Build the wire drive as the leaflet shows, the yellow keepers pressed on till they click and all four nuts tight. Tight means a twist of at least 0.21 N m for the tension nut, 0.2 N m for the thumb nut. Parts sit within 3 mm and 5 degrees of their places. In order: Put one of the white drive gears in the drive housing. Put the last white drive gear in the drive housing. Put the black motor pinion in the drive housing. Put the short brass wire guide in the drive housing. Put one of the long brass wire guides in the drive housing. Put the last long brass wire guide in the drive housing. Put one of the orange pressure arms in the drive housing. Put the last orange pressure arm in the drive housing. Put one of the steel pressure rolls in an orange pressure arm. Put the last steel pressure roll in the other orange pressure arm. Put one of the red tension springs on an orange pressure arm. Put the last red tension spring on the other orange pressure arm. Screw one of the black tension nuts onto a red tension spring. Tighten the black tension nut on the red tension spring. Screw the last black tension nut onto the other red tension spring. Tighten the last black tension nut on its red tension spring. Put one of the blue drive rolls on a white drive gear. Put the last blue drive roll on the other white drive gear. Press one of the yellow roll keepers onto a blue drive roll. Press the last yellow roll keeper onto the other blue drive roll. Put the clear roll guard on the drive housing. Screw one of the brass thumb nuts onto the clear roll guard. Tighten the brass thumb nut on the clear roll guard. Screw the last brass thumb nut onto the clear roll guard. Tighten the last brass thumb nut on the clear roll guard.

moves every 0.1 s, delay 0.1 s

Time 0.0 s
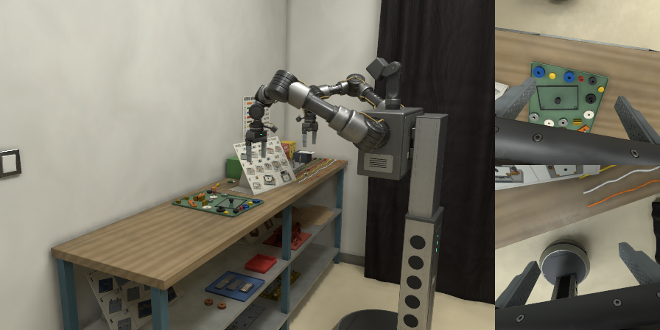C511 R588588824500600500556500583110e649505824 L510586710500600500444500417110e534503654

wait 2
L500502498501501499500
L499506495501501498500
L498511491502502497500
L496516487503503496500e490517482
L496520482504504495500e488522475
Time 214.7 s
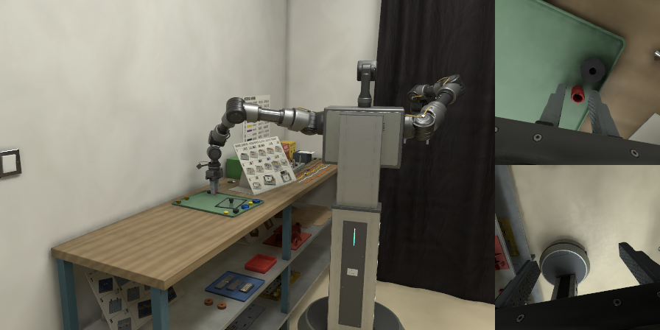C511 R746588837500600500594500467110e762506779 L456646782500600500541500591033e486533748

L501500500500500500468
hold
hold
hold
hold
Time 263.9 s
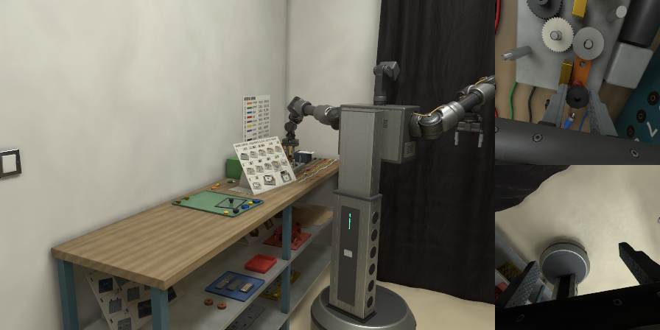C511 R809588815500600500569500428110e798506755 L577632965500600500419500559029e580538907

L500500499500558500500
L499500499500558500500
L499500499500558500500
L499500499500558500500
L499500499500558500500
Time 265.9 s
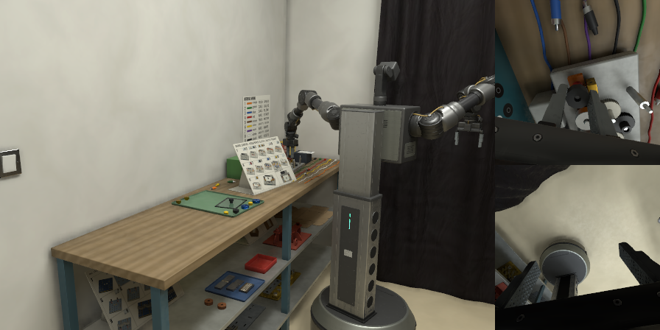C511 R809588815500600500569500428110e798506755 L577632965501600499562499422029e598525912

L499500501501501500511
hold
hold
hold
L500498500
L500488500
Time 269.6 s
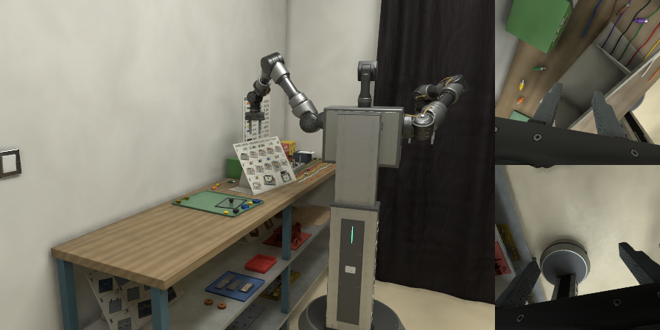C511 R744588837500600500595500467110e761506779 L503577850501600500599499486043e528476794

B448497573
L501499500 B453498565
B458498558
B466499549
R502501500 L502500502 B474499538
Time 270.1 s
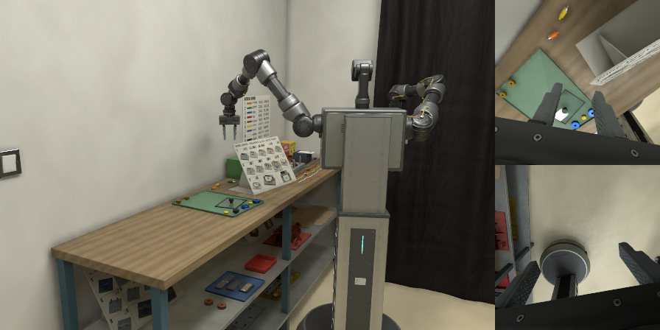C511 R710588836500600500599500490110e740506784 L473577793501600500600499509043e510476745

B481500526
L503500504 B490500515
R503501502 L502499504
hold
hold
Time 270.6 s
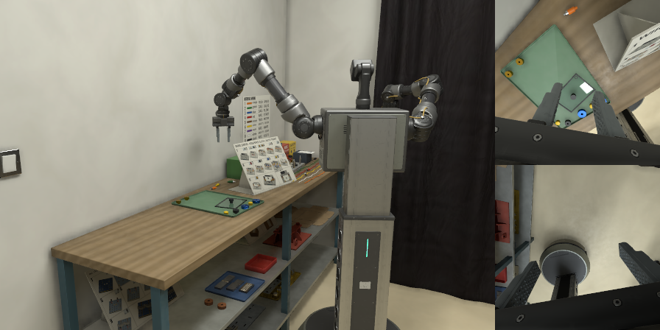C511 R705588835500600500600500494110e736506783 L469576782500600500599500513043e508476735

hold
R499499498
L500500498
hold
hold
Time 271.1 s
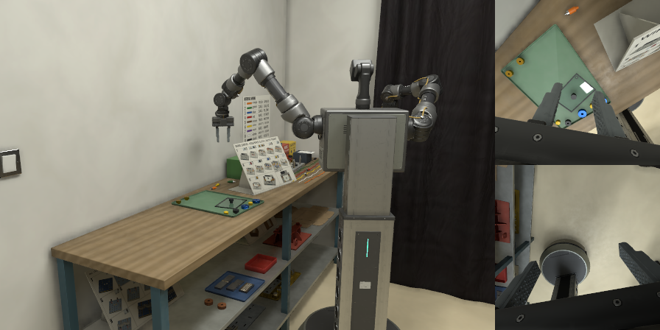C511 R704588835500600500600500495110e736506784 L469577781500600500599500514043e508476735

hold
hold
L501501498
L505507491500497500500e492504487
L511516481500494500500e482510473
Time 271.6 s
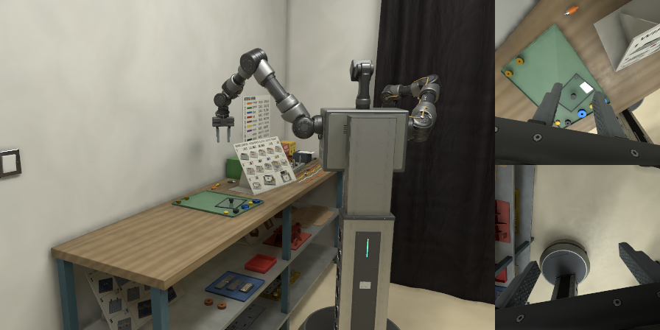C511 R704588836500600500600500495110e736506784 L469578780500600500599500515043e507476733

L517528468500490500500e470520455
L521536457500487500500e464529446
L522542450500486500500e470530448
L521542448500485500500
L520542449499485500500
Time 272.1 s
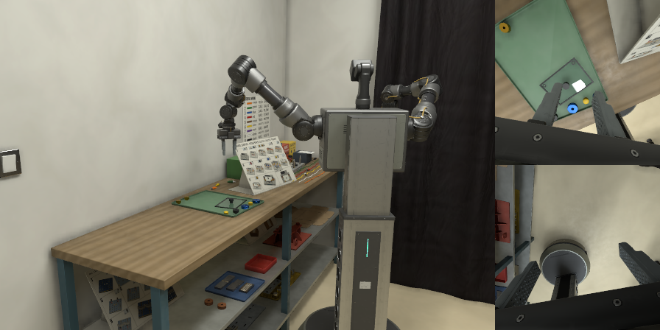C511 R704588835500600500600500495110e736506784 L478595760500600501594500535043e493488710

L520542448499485500500
L516542447499485500500
L512541446500485500500
L509542445500485500500
L508542445500485500500e494518478
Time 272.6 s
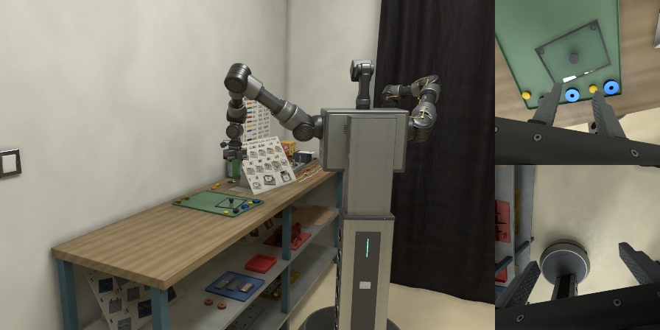C511 R704588835500600500600500495110e736506784 L486616734500600500581500558043e489497695

L506542445500485500500e494518481
L504541446500485500500e494521478
L501537451499487500500e495523476
L499530458499489500500
L499522469499492500500
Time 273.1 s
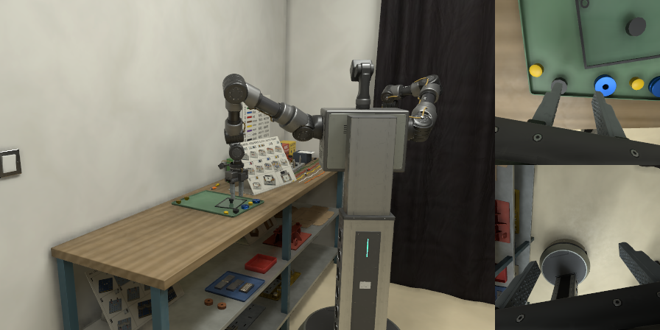C511 R704588835500600500600500495110e736507784 L487635709500600500566500576043e486508684

L500513481500495500500
L500506492
L500501497
hold
hold
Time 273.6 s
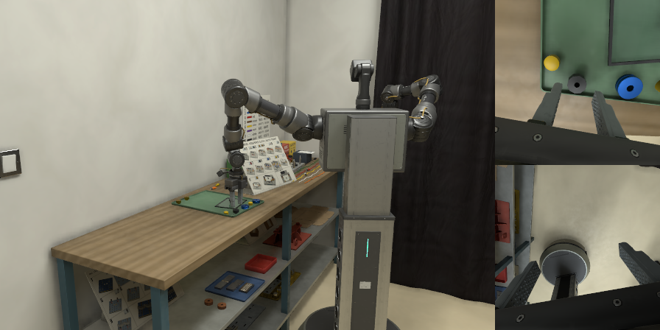C511 R704588836500600500600500495110e736506784 L487639704500600500562500578043e486510682

hold
L499507500
L498514501
L498518501
L499518501
L500515499
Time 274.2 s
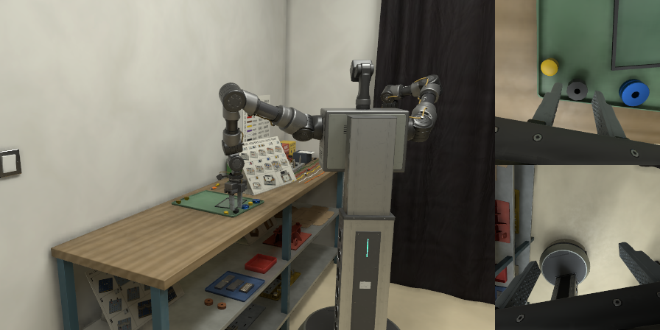C511 R704588836500600500600500495110e736506784 L486645704500600500562500578043e483516683

L500510500
L500505500
hold
hold
hold
